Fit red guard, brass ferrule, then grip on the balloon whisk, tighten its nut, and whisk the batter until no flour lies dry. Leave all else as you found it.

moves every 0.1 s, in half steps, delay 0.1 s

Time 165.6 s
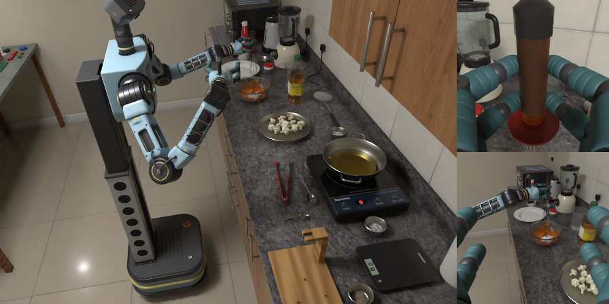C538 R488646562510504599600500490090t519447631i519553631m481553631r481447631e435698482 L522686720586500551551500414016t519516630i519484630m481484630r481517630e402706681

B500503500
B500502500
hold
hold
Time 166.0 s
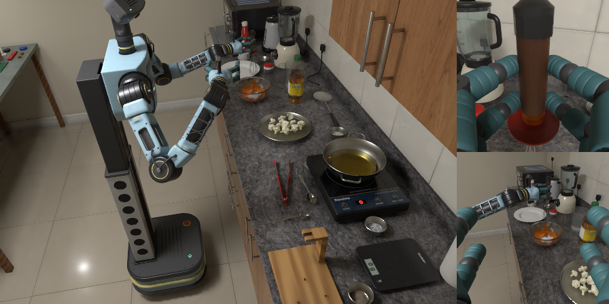C538 R488646563510504599600500490090t519447631i519553631m481553631r481447631e435698484 L522686721586500551551499414016t519516630i519484630m481484630r481517630e401706682

L497500499
L496516495
L495538491
L492566484
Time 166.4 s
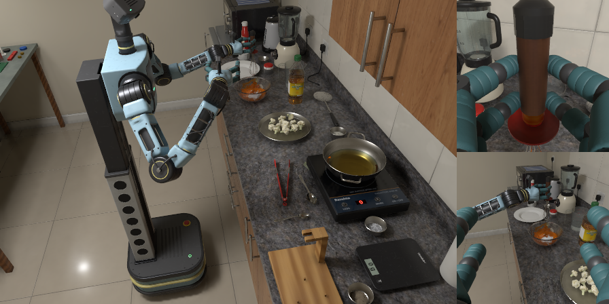C538 R488646563510504599600500490090t519447631i519553631m481553631r481447631e435698484 L522688721586500551551499414016t519516630i519484630m481484630r481517630e401706682

L491586480
L489600476e493538426
L489604476e497536420
L491594480e504530420
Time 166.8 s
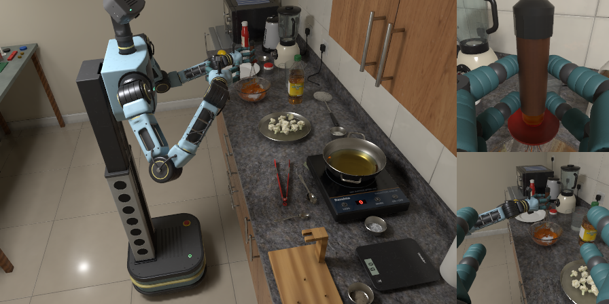C538 R488646563510504599600500490090t519447631i519553631m481553631r481447631e435698484 L521702718586500551551500414016t519516630i519484630m481484630r481517630e400712673

L493582486e514526419
L495568491
L499556496
L512538504
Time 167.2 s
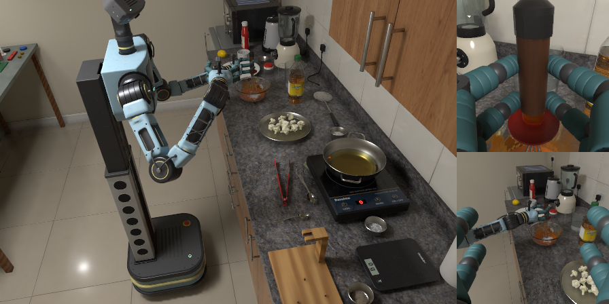C538 R488646563510504599600500490090t519447631i519553631m481553631r481447631e435698484 L520715716586500551551499414016t519516630i519484630m481484630r481517630e401717660

L521522512
L512508523
L489502529
L463500522
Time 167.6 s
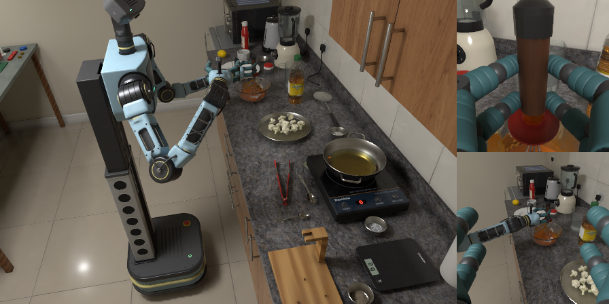C538 R488646563510504599600500490090t519447631i519553631m481553631r481447631e435698484 L523719718586500551551500414016t519516630i519484630m481484630r481517630e407717655

L447498506
L448496478
L461496455
L490498436
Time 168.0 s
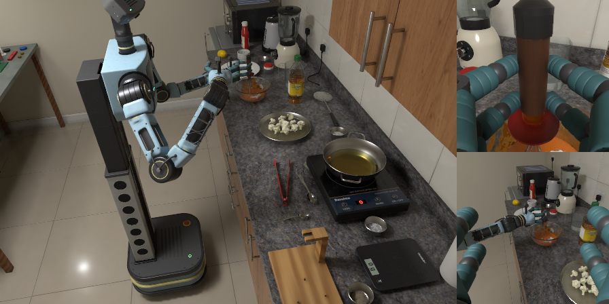C538 R488646563510504599600500490090t519447631i519553631m481553631r481447631e435698484 L515719718586500551551499414016t519516630i519484630m481484630r481517630e400717658

L522498435
L555498453
L576498482
L576498524
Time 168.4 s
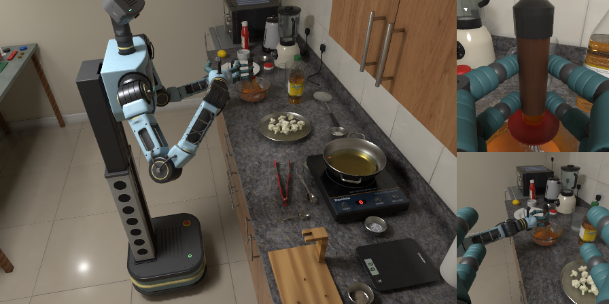C538 R488646563510504599600500490090t519447631i519553631m481553631r481447631e435698484 L520719709586500551551500414016t519516630i519484630m481484630r481517630e401719649

L561498559
L521498588500500500500
L476498600
L424498580
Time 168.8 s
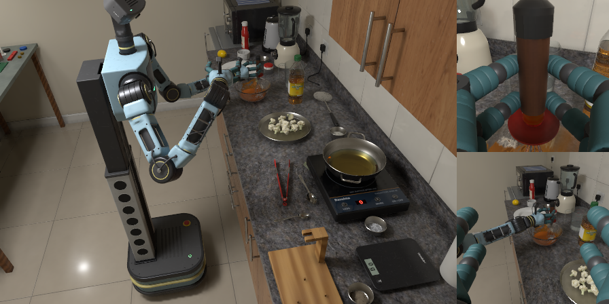C538 R488646563510504599600500490090t519447631i519553631m481553631r481447631e435698484 L529720718586500551551500414016t519516630i519484630m481484630r481517630e414715652

L394496542e393512557
L391496481e383520512
L411496430e401520467
L460496393e451520426
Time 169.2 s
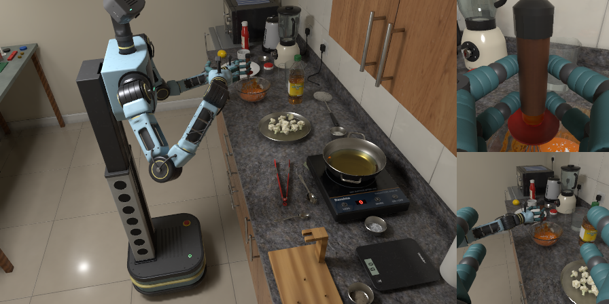C538 R488646563509504599600500491090t519447631i519553631m481553631r481447631e435698484 L513720723586500551551500414016t519516630i519484630m481484630r481517630e399716662

L512496383e505514407
L565498409e567504413
L602498447e610490433
L612498505e625476477
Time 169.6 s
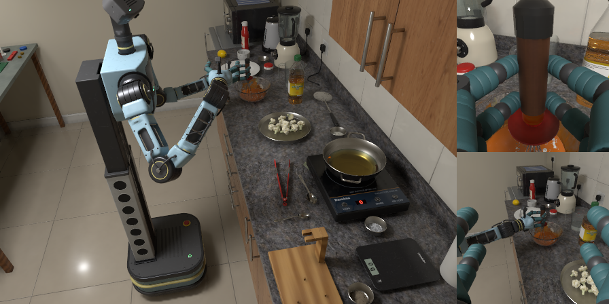C538 R488646563510504599600500490090t519447631i519553631m481553631r481447631e435698484 L516719707586500552552500414016t519516630i519484630m481484630r481517630e396719649

L598498555
L553498596
L501496616
L442496605
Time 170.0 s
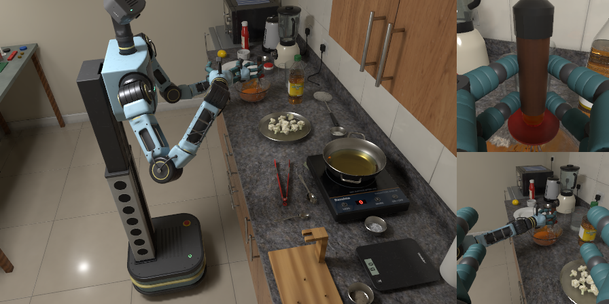C538 R488646563510504599600500490090t519447631i519553631m481553631r481447631e435698484 L531720715586500551551500414016t519516630i519484630m481484630r481517630e415715649

L399496574
L381496512
L391496456
L431496408
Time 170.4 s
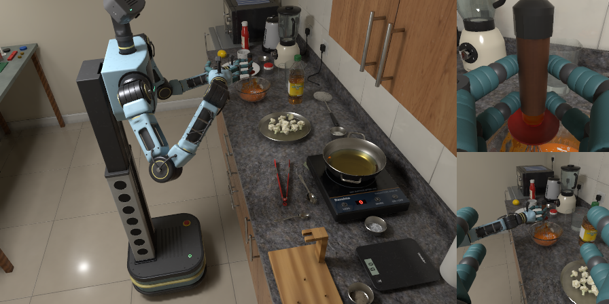C538 R488646564509504599600500491090t519447631i519553631m481553631r481447631e435698484 L516720725586500551551500414016t519516630i519484630m481484630r481517630e403716662

L476496385
L535498394i501532481m501534480r501465478e533510408
L582498420i501532481m501534480r501465478e584498419
L609498472i501532481m501534480r501465478e618482456
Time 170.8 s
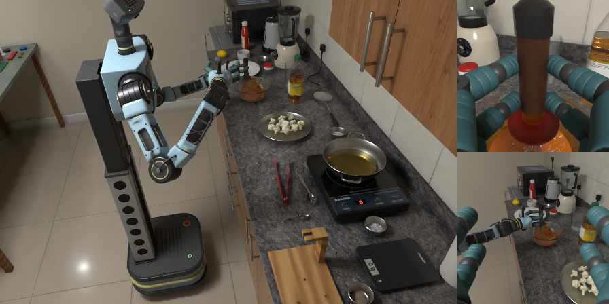C538 R488646563510504599600500490090t519447631i519553631m481553631r481447631e435698484 L513719708586500552552500414016t519516630i519484630m481484630r481517630e394719651

L612498524i501532481m501534480r501465478e628468491
L580498576i501533481m501534480r501465478e601466541
L535498606i501533481m501534480r501465478
L472496607i501532481m501534480r501465478
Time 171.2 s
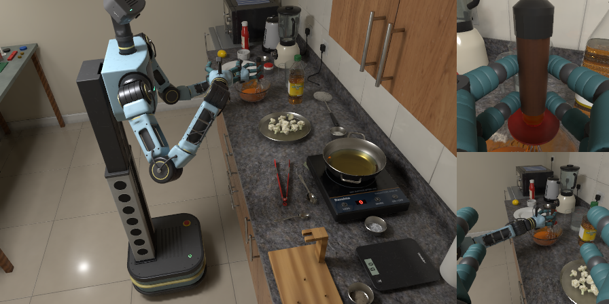C538 R488646563510504599600500490090t519447631i519553631m481553631r481447631e435698484 L530720712586500551551500414016t519516630i519484630m481484630r481517630e414715647

L424496584i501532481m501534480r501465478
L399496533i501532481m501534480r501465478
L403496483i501533481m501534480r501465478
L434496445i501533481m501534480r501465478
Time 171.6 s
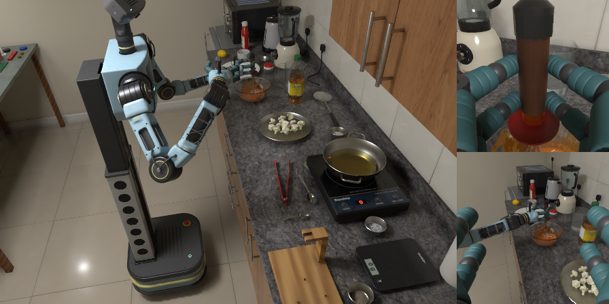C538 R488646563510504599600500490090t519447631i519553631m481553631r481447631e435698484 L519720724586500551551500414016t519516630i519484630m481484630r481517630e406715660

L470496426i501532481m501534480r501465478
L509498431i501532481m501534480r501465478
L537498449i501532481m501534480r501465478
L553498475i501532481m501534480r501465478
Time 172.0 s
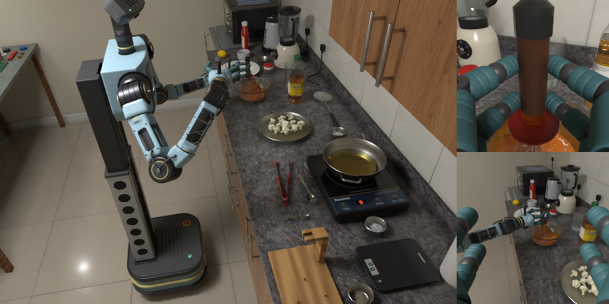C538 R488646563510504599600500490090t519447631i519553631m481553631r481447631e435698484 L515719713586500551551500414016t519516630i519484630m481484630r481517630e397718655

L551498495i501533481m501534480r501465478
L536498504i501533481m501534480r501465478
Li501532481m501534480r501465478
L504498501i501532481m501534480r501465478
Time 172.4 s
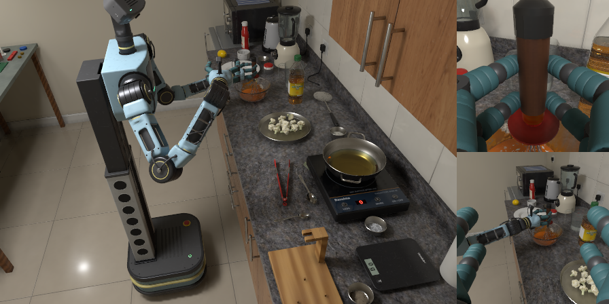C538 R488646563510504599600500490090t519447631i519553631m481553631r481447631e435698484 L523719712586500551551500414016t519516630i519484630m481484630r481517630e406717650

Li501532481m501534480r501465478
Li501532481m501534480r501465478
Li501533481m501534480r501465478
Li501533481m501534480r501465478
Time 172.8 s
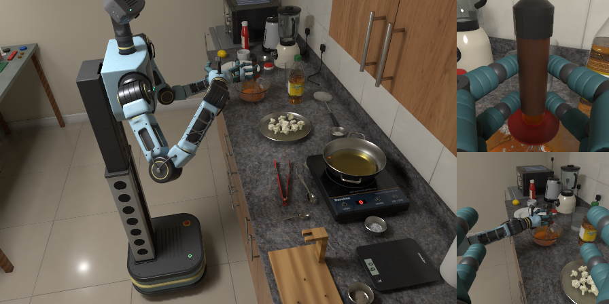C538 R488646563510504599600500490090t519447631i519553631m481553631r481447631e435698484 L524719712586500551551500414016t519516630i519484630m481484630r481517630e407717650

Li501532481m501534480r501465478
L497498503i501532481m501534480r501465478
Li501532481m501534480r501465478
Li501532481m501534480r501465478
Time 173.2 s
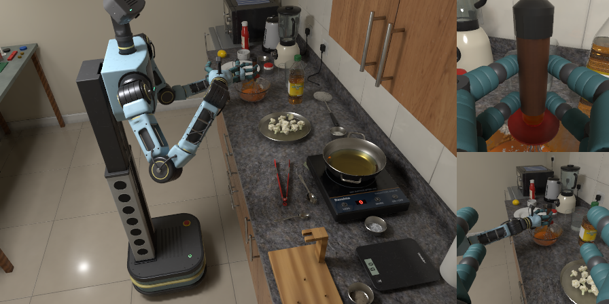C538 R488646563510504599600500490090t519447631i519553631m481553631r481447631e435698484 L524719712586500551551500414016t519516630i519484630m481484630r481517630e407717650

L496498501i501533481m501534480r501465478
Li501533481m501534480r501465478
Li501532481m501534480r501465478
Li501532481m501534480r501465478
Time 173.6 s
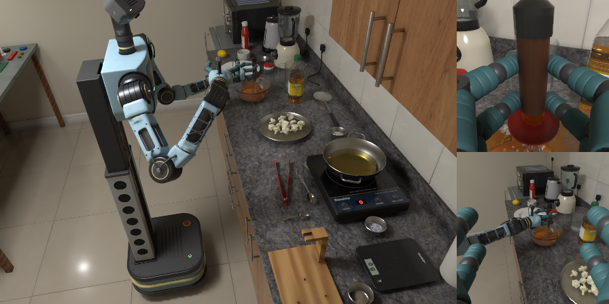C538 R488646563510504599600500490090t519447631i519553631m481553631r481447631e435698484 L524719712586500551551500414016t519516630i519484630m481484630r481517630e407717651

Li501532481m501534480r501465478
Li501532481m501534480r501465478
Li501533481m501534480r501465478
L501498510i501533481m501534480r501465478
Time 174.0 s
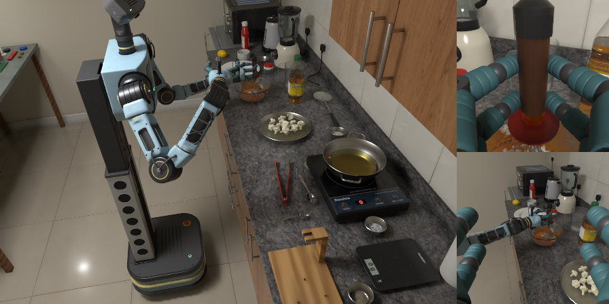C538 R488646563510504599600500490090t519447631i519553631m481553631r481447631e435698484 L524719712586500551551500414016t519516630i519484630m481484630r481517630e407717651

L506498528i501532481m501534480r501465478
L502498542i501532481m501534480r501465478
L489498546i501532481m501534480r501465478
L468498541i501532481m501534480r501465478
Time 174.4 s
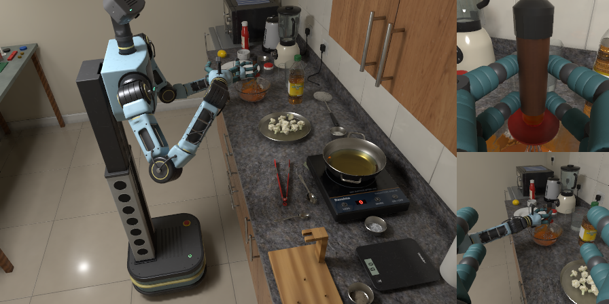C538 R488646563510504599600500490090t519447631i519553631m481553631r481447631e435698484 L524719717586500551551500414016t519516630i519484630m481484630r481517630e409716653

L449498529i501533481m501534480r501465478
L440496504i501533481m501534480r501465478
L439498473i501532481m501534480r501465478
L459498444i501532481m501534480r501465478e456512465
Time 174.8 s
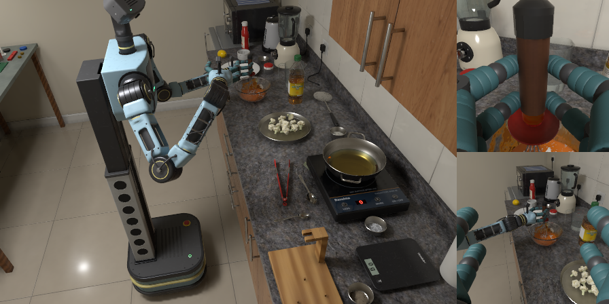C538 R488646563509504599600500490090t519447631i519553631m481553631r481447631e435698484 L516720720586500551551500414016t519516630i519484630m481484630r481517630e399717658

L490498423i501532481m501534480r501465478e484512444
L529498426i501532481m501534480r501465478
L567498444i501532481m501534480r501465478
L590496483i501533481m501534480r501465478
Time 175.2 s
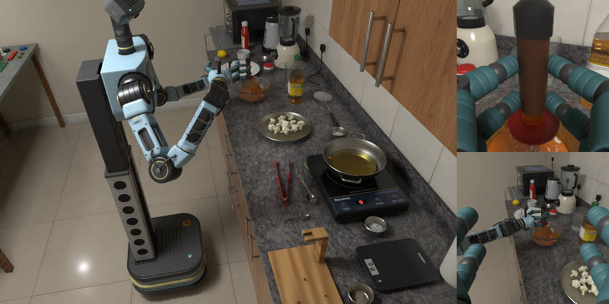C538 R488646563510504599600500490090t519447631i519553631m481553631r481447631e435698484 L516720709586500552552500414016t519516630i519484630m481484630r481517630e398719651

L595498530t499477488i501533481m501534480r501465478
L568498573i501532481m501534480r501465478
L520498605i501533481m501534480r501465478
L460498608500500500500i501534480m501535479r501464477
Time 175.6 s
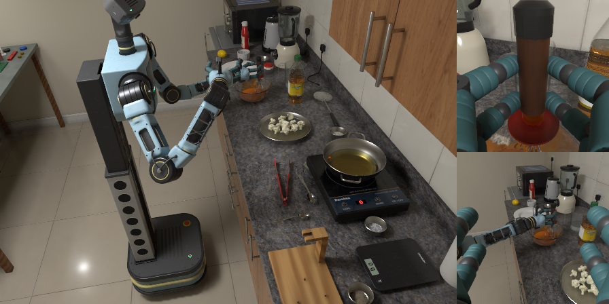C538 R488646563510504599600500490090t519447631i519553631m481553631r481447631e435698484 L531720714586500551551500414016t518516630i519484630m481484630r481517630e414715648

L409498585t500476488i501535479m501536478r501463476
L384496532i501535479m501536478r501463476
L384496471i501535479m501536478r501463476
L416496419i501535479m501536478r501463476
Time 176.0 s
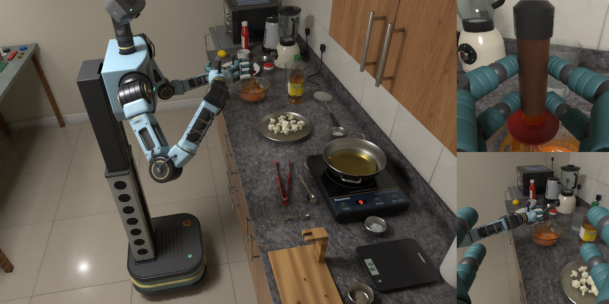C538 R488646563509504599600500490090t519447631i519553631m481553631r481447631e435698484 L517720726586500551551500414016t518516630i519484630m481484630r481517630e405716662

L464496386i501535479m501536478r501463476
L519496387e514512408
L570498411
L602498458
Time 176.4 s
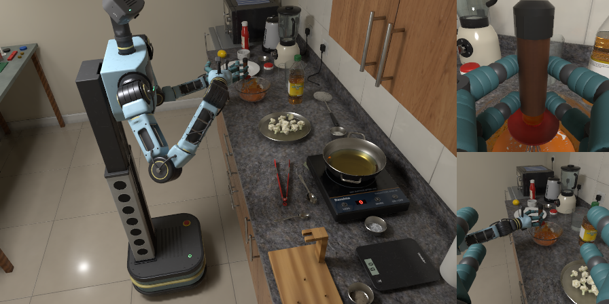C538 R488646563510504599600500490090t519447631i519553631m481553631r481447631e435698484 L512719709586500551551500414016t518516630i519484630m481484630r481517630e394719652

L614498511
L591498559
L550498599
L491496613
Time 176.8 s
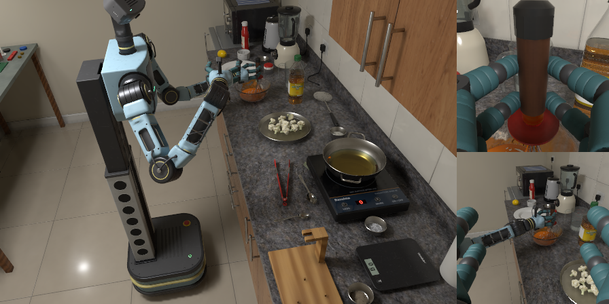C538 R488646563510504599600500490090t519447631i519553631m481553631r481447631e435698484 L530720711586500551551500414016t518516630i519484630m481484630r481517630e413716646

L436496606
L398496566
L382496508
L397496449
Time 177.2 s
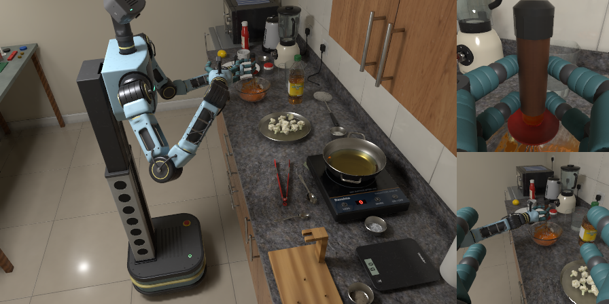C538 R488646563510504599600500490090t519447631i519553631m481553631r481447631e435698484 L520720726586500552552500414016t518516630i519484630m481484630r481517630e408715660

L432496403
L485498386
L540498392e539510406
L585498428
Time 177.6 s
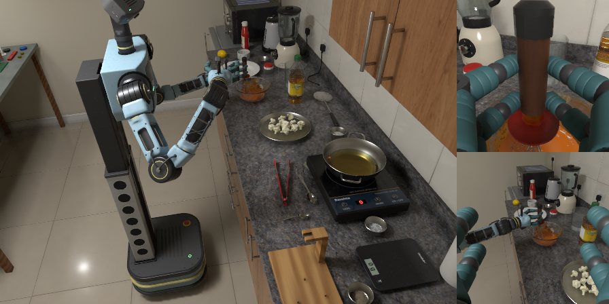C538 R488646563510504599600500490090t519447631i519553631m481553631r481447631e435698484 L512720710586500551551500414016t518516630i519484630m481484630r481517630e395719650

L611498478
L606498530
L579498578
L527496607
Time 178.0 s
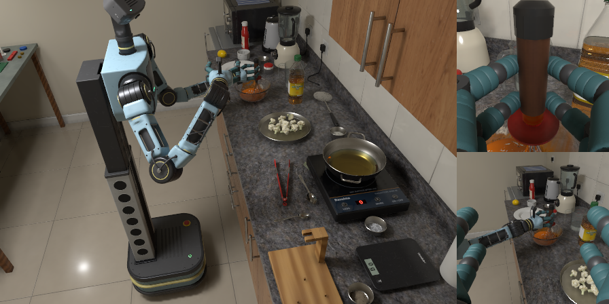C538 R488646563510504599600500490090t519447631i519553631m481553631r481447631e435698484 L528720709586500552552500414016t518516630i519484630m481484630r481517630e410717645

L469496617
L418496593
L386496544
L386496483
